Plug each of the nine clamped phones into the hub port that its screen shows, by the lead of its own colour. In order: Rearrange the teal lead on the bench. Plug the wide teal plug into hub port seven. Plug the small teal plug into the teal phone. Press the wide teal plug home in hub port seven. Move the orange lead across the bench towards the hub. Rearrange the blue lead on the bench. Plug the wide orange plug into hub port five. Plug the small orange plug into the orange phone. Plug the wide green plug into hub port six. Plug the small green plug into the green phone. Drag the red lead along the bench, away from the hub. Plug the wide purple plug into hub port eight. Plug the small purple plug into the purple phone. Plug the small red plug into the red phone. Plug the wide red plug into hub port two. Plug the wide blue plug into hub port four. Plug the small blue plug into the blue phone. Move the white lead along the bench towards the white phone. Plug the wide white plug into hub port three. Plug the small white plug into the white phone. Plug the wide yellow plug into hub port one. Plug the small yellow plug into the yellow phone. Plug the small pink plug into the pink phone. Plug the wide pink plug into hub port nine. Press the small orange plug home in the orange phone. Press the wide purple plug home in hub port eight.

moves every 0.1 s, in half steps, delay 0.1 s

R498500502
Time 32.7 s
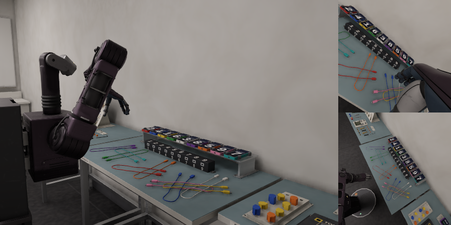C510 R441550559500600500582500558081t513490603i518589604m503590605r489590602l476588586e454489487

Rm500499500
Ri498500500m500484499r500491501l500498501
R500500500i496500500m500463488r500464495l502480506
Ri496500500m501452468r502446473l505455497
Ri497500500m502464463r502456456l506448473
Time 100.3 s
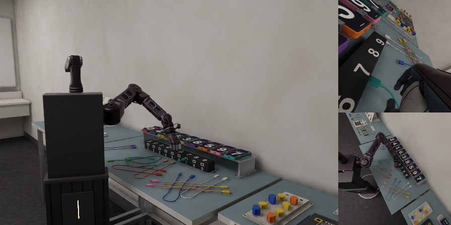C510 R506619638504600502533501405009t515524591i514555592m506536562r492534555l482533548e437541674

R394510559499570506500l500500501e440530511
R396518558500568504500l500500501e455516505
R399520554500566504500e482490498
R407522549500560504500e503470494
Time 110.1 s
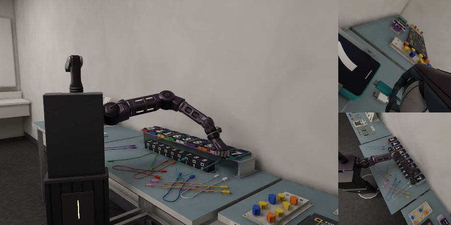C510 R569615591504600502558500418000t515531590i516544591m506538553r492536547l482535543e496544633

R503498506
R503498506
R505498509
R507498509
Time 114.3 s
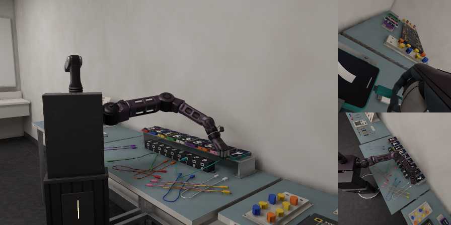C510 R571615592511599506546500411000t512532590i516544591m506538553r492536547l482535543e496547634

hold
hold
R497498506
R494498501
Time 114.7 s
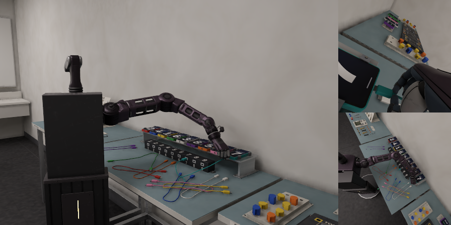C510 R571615592511599506546500411000t512532590i516544591m506538553r492536547l482535543e496547634

R490498497
R487498494
R487496492
R489496493
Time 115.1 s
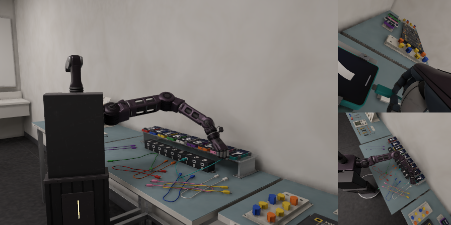C510 R570615592511599506546500411000t513532590i516543591m506538553r492536547l482535543e495545634

R491498495
hold
hold
hold
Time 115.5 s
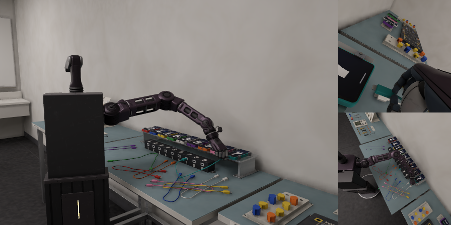C510 R569615591511599506546500411000t513532590i516543591m506538553r492536547l482535543e495545635

R500498502500504502500
R501498504500510504500
R503498504498510502500
R503496504498506500500
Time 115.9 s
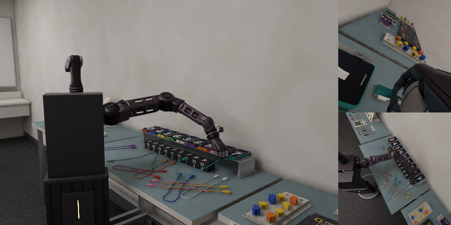C510 R569615591510599504542500409000t513532590i516543591m506538553r492536547l482535543e495547634

R503496506
R501498506
R503498504
R505498507
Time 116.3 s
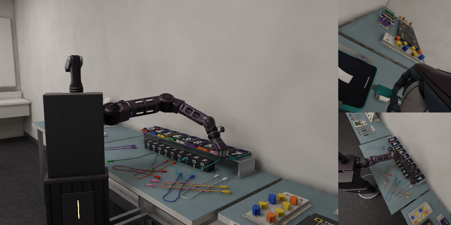C510 R570615592510599504541500409000t513532590i516543591m506538553r492536547l482535543e496548634

R505498507
R505500509
R505500509
hold
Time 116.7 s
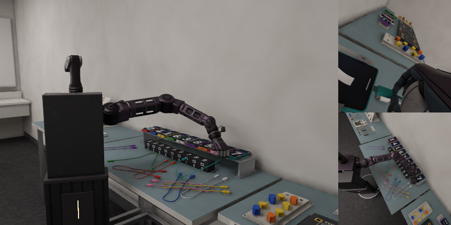C510 R571615592510599504540500409000t512532590i516544591m506538553r492536547l482535543e496549634

hold
hold
R499498506
R494498501
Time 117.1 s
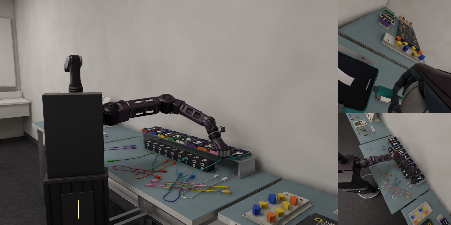C510 R571615592510599504541500409000t512532590i516543591m506538553r492536547l482535543e496549634

R490498499
R489498495
R487496492
R487496492
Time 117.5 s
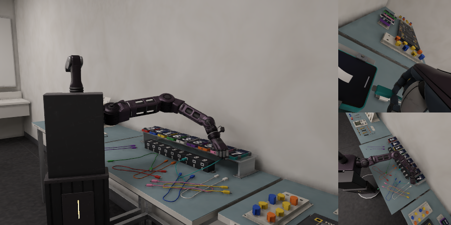C510 R569615591510599504541500409000t513532590i516543591m506538553r492536547l482535543e495547635

R491498495
hold
hold
hold
R500500500500504502500
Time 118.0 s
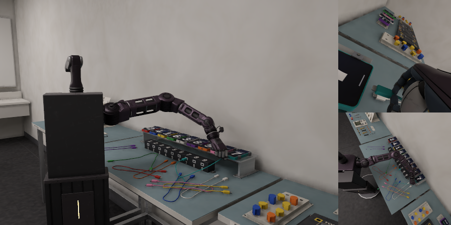C510 R569615591510599504541500409000t513532590i516543591m506538553r492536547l482535543e495547635

R500502500500506504500
R500502500
hold
hold
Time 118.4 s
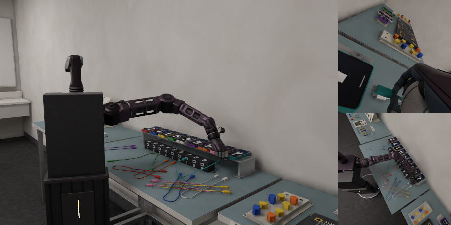C510 R569615590508600504539500408000t513532590i516543591m506538553r492536547l482535543e496548634

R498498502500502500500
R500496504
R501498504
R501498504
R501498504
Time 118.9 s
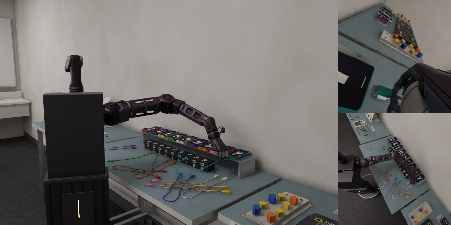C510 R570615591508600504538500407000t513532590i516543591m506538553r492536547l482535543e496549634

R503498506
R503498506
R503498506
R505498507
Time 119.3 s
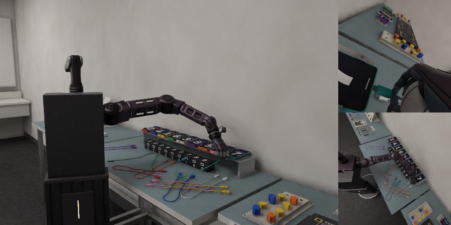C510 R571615592508600504538500407000t512532590i516543591m506538553r492536547l482535543e496550633

R507498509
hold
R503500508
hold
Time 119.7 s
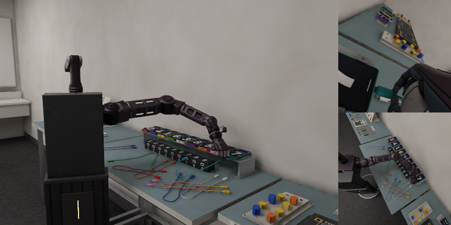C510 R571615592508600504537500407000t512532590i516543591m506538553r492536547l482535543e497550633

hold
R505498511
R506500513
R508500515
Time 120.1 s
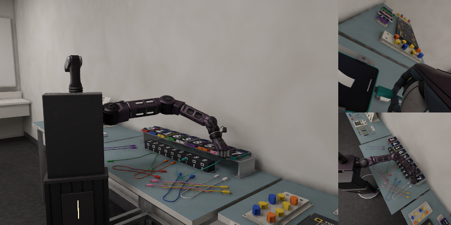C510 R571615592508600503537500407000t511532590i516543591m506538553r492536547l482535543e497551632

R510500517
R510498517
hold
hold
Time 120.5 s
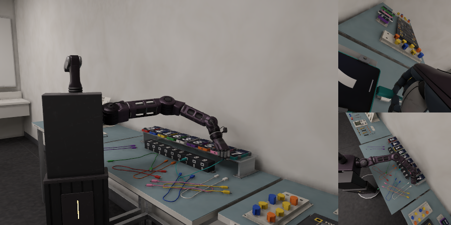C510 R572615592507600504537501407000t511533590i516544591m506538553r492536547l482535543e497551632

hold
R508498517
R510498519e502514502
R512496520
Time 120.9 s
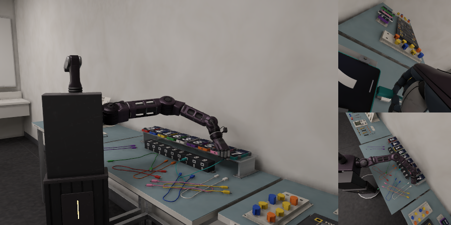C510 R572616593507600504537501407000t511533590i516544591m506538553r492536547l482535543e497552632

R511498522
hold
hold
R501498508t506513492i503485490
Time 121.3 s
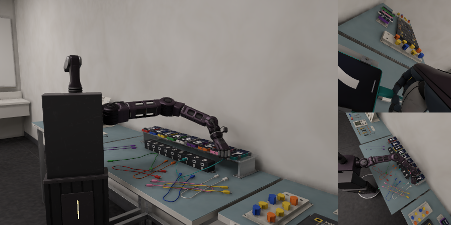C510 R572615593508600503537500407000t511533590i516544592m506538553r492536547l482535543e497553632

R496498501t505509495i502490494m500500502r500500501l500500501
R494498501498498500500t504499499i500501498m499500505r500499503l501497503
R492492503t504493501i499509500m499499509r500498507l501498506
R482472512500498500500t503492501i498510500r500499505l500499504
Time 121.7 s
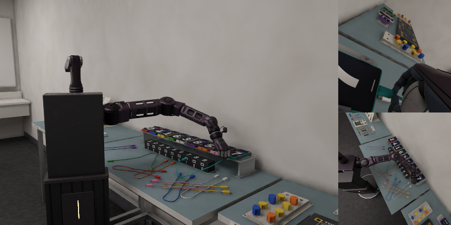C510 R572615593508600503538500407000t512531590i516546591m505537556r492535549l482533545e496552634

R467456522500496500500t503492501i499509501m500499504l500500502
R437464541498492502500t501496500i499504500m500500502r500500502l500500501
R411484555498490502500t500499500i500501500l500500501
R399498564498490504500i500499500
